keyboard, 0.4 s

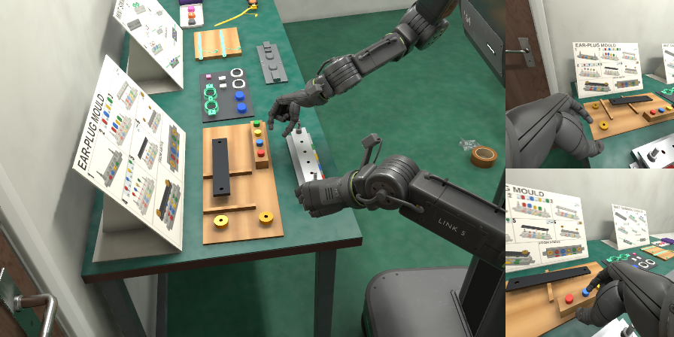R 12 716 951, -41 83 -38, -73 -5 68, 17, tips 13 18 105, 13 60 106, 5 36 62, -8 34 56, -18 33 50. L 69 659 666, -9 75 65, 99 -1 14, 18, tips 12 -18 104, 13 -61 106, 5 -36 62, -9 -34 55, -18 -33 50. Base. Camera 812, -5 66 75, 100 7 0

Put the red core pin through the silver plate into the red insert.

R> a9 f1 w6 k4 e6 j2 x1
